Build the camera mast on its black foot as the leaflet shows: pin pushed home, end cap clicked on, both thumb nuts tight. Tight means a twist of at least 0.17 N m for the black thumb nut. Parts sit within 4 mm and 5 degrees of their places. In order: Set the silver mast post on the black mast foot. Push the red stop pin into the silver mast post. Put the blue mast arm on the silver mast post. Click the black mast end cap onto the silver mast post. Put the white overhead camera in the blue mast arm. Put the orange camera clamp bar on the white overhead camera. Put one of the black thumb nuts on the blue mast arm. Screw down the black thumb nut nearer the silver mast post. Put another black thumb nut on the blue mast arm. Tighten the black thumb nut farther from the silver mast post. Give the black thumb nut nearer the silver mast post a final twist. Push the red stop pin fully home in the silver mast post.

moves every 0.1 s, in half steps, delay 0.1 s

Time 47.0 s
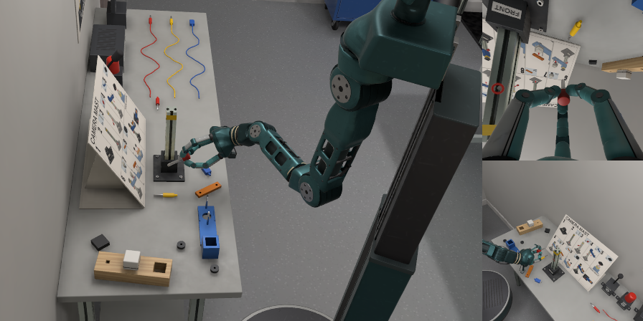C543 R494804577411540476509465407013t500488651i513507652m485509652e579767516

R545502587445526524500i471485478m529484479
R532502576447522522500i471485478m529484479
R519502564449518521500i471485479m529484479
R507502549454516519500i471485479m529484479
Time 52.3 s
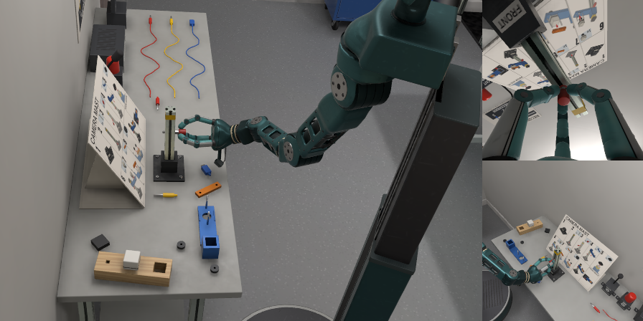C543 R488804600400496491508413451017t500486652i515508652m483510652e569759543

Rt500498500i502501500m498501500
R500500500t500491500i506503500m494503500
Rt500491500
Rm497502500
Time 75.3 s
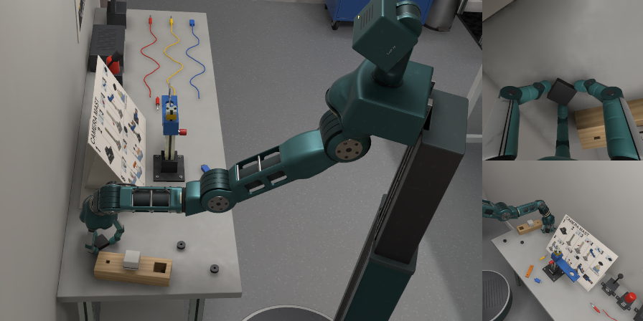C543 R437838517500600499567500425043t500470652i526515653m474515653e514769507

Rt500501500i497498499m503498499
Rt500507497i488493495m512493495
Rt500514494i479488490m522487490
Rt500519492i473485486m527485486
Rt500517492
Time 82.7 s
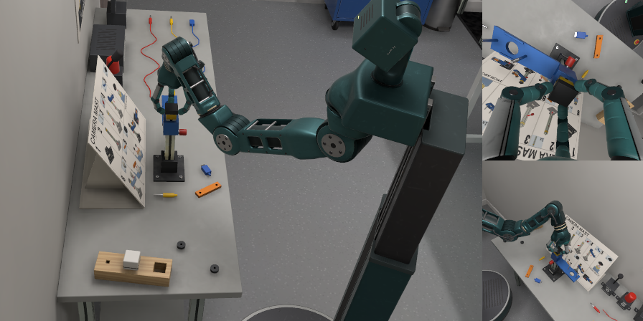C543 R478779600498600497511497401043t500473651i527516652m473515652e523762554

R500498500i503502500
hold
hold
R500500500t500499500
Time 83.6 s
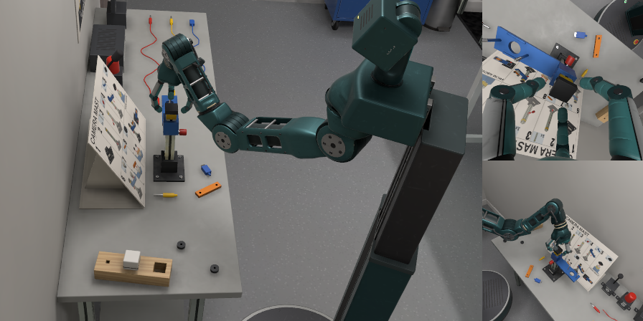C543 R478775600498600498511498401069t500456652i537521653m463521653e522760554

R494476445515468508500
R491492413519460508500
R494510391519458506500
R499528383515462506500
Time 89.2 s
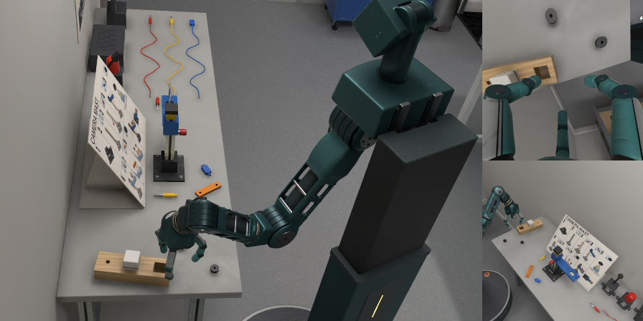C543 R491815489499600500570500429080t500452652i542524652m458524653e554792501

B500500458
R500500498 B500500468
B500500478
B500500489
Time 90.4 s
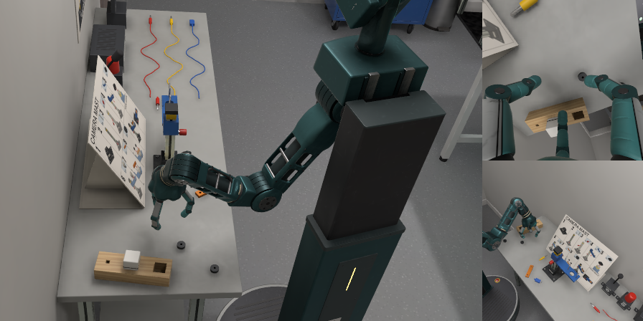C543 R480815529500600500561500420080t500452652i542524652m458524653e545792531

B531500500
B514500500
hold
hold
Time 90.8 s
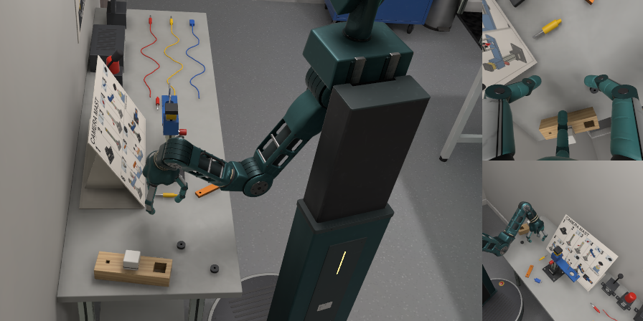C543 R476815540500600500561500420080t500452652i542524652m458524653e540792544

hold
hold
hold
hold
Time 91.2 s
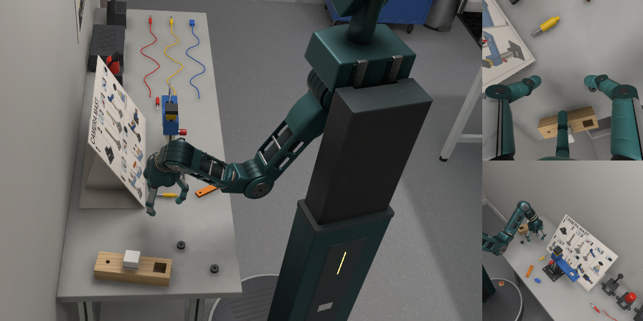C543 R477815539500600500561500420080t500452652i542524652m458524653e541792544

hold
hold
R494502485500496500500
R485502472500492502500
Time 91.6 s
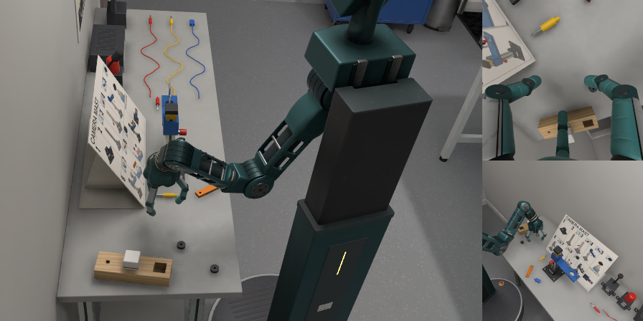C543 R477815538500600500561500421080t500452652i542524652m458524653e541792544

R477502453500488502500
R474500439500486502500
R470496420500484500500
R468492408500482500500
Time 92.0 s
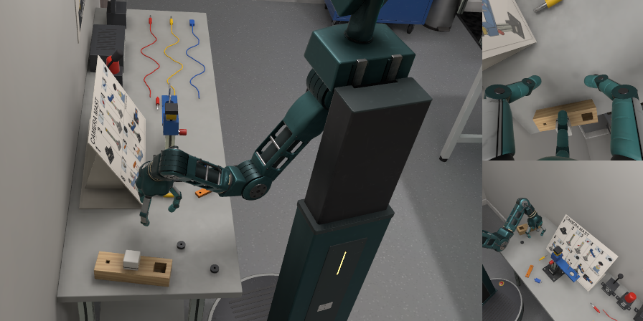C543 R472815528499600500568501426080t500452652i542524652m458524653e538789540

R468490402500482500500
R470488404500482500500
R473490415498482500500
R476492425498482500500
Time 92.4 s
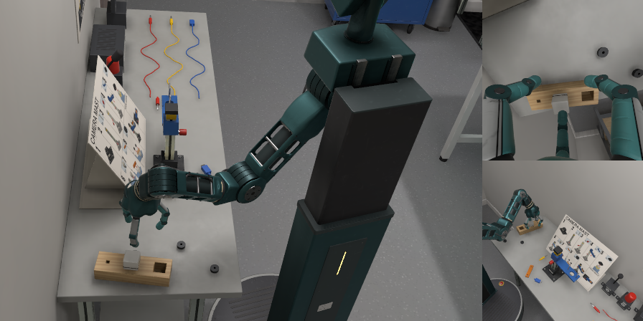C543 R465813508500600501577501436080t500452652i542524652m458524653e532782529

R482498442498484500500
R487504456500486500500
R492512477500492500500
R497514492
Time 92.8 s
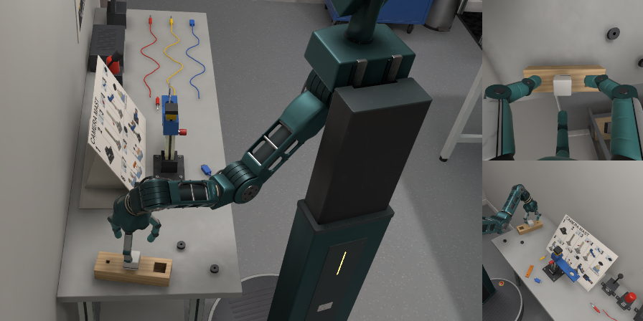C543 R462813496500600501583500445080t500452652i542524652m458524653e529775522

R500510500
hold
hold
hold
hold
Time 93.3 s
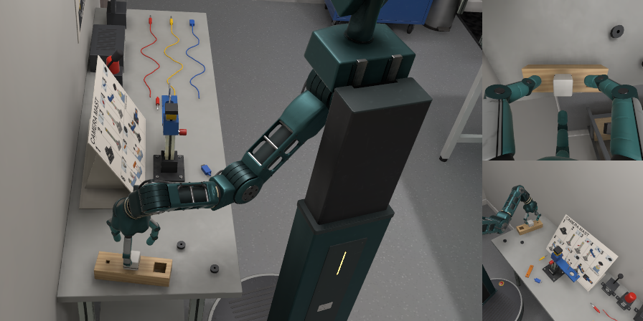C543 R462815496500600500584500445080t500452652i542524652m458524653e529775522

R500512498t500505500i496498500m504497500
R500526498
R502538498498500502500t500505500i496497500
R502540500t500505500i496497500m505497500
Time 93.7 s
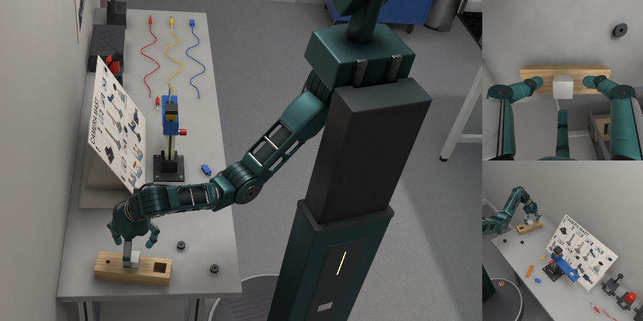C543 R462818496500600500584500445072t500456652i539523652m461522653e529775522

R500532500500500500500t500505500i496497500m505497500
R500520500t500505500i496497500
Rt500505500i496497500m505497500
Rt500505500i496497500m505497500
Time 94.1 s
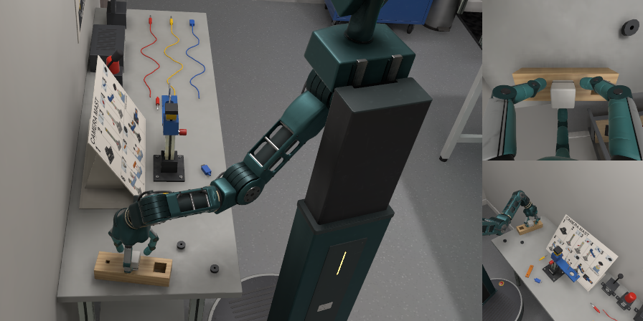C543 R462825496500600500584500445062t500462652i535520653m466520653e530777523

R500500500t500505500i495497500m505497500
R500500500t500505500i495497500m505497500
Rt500505500i496497500m505497500
Rt500505500i496497500m505497500
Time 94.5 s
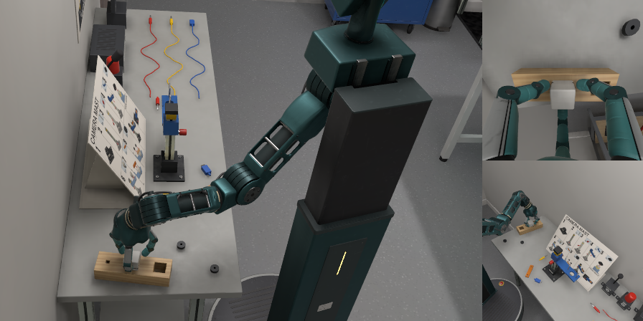C543 R462825496500600500584500445049t500468652i529517653m472516653e530777523

Rt500505500i496497500m501500500
Rt500504499i494497498m506496498
Rt500513495i482490493m518489492
Rt500522490i472484485m529483484
Rt500525488i469482482m530483482
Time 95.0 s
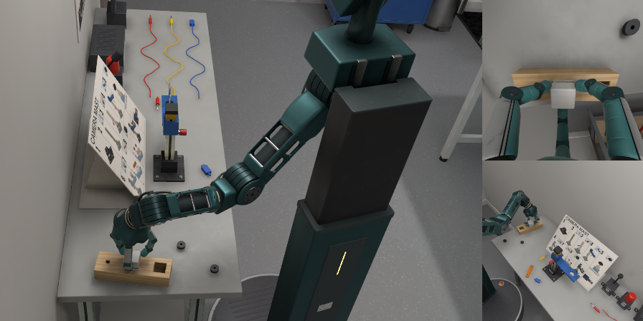C543 R462825496500600500584500445043t500471653i527515652m475515652e530777523

Rm526485485
Rm521488488
hold
Ri471482483
Ri471482483m521488489
Ri471481483
Ri471481482
R500494502i471481482e500494502
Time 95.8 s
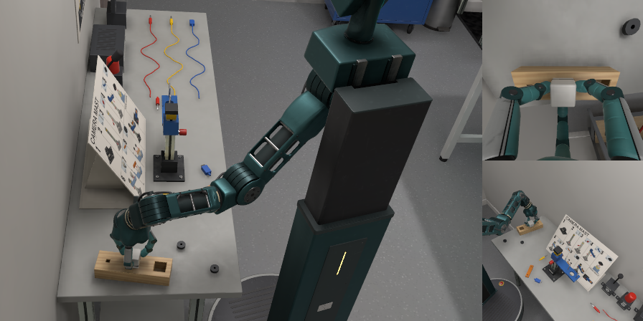C543 R462825495500600500584500445037t500472652i526515652m480511650e530777523

R500482502i471480482e500484502
R500466500i471480482e500470500
R500454500i472480482m520488489e500462500
R500448500i472480482e500458500
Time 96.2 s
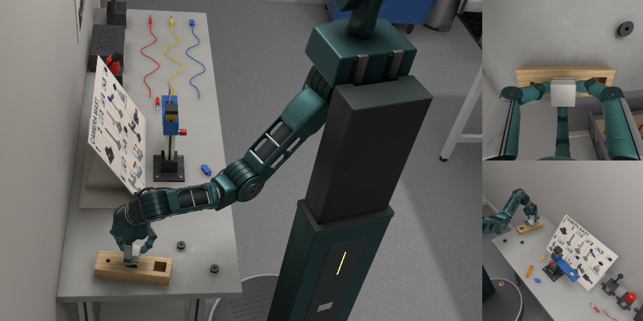C543 R462820496500600500584500445037t500472652i526515652m481511650e530774523

R500452500i472479482e500458500
R500456500i472479482e500458500
R500458500t501524488i472479482e500458500
R500458500i472478482e500458500
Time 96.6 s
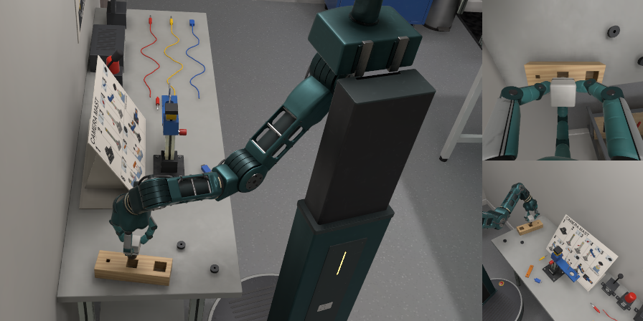C543 R462810496500600500584500445037t500472652i526515652m480511650e530765523

R502456498i472478482e500458500
R502456498i472478482m520489490e500458500
R500460500t501525488i472478482m519489490e500458500
R500460502t501525488i472478482e500458502
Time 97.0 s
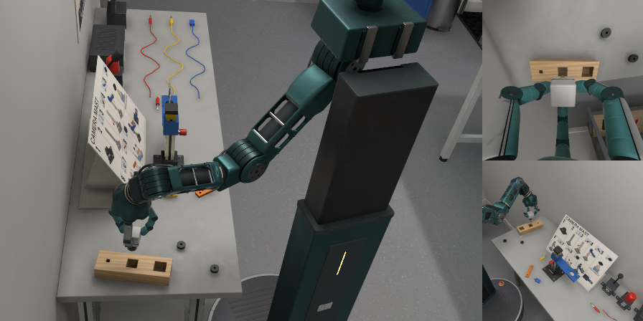C543 R462801495500600500584500445037t500472652i526515652m480511650e530756523

R500456500t501525488i472477481e500458500
R500458500t501524488i472477481e500460500
R500460500t501524488i472477481e500460500
R500458500t501524488i472477481m518489491e500460500
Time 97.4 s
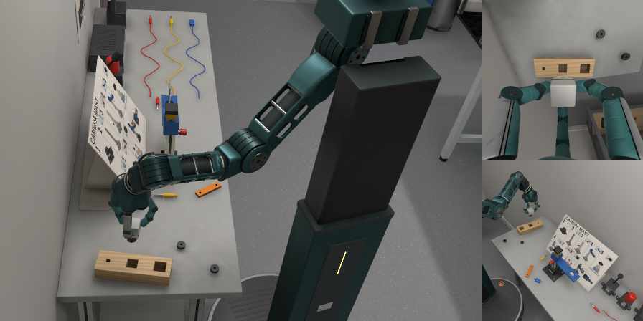C543 R462793496500600500584500445037t500472652i526515652m480511650e530748523

R500460500t501525488i472477481e500460500
R500466500t501525488i472477481m518490491e502462502
R502478500t501524488i473477481e504468502
Ri473476481
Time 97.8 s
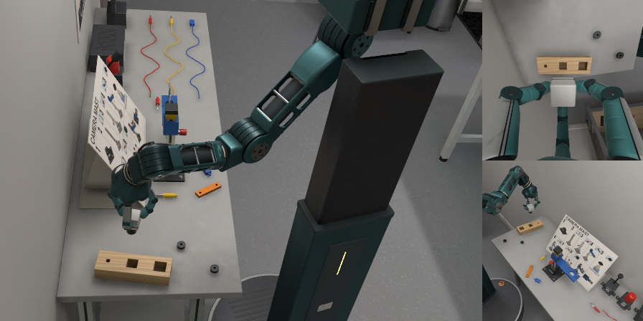C543 R462785496500600500584500445037t500472651i526515652m480511651e530739523

Rt501524488i473476481m517490491
Rt501524489i473476482m517490492
Rt501524489i473476482
Rt501524488i473476481m516490492
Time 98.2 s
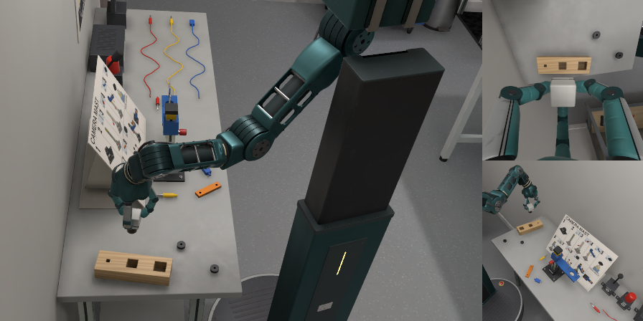C543 R462785496500600500584500445037t500472651i526515652m480511651e530737523

R500498504t501524488i473476481
R496498518500504500500t501524488i474476481
R492500535500510500500t501524488i474476481
R488500555500516498500t501524489i474476482m516491493
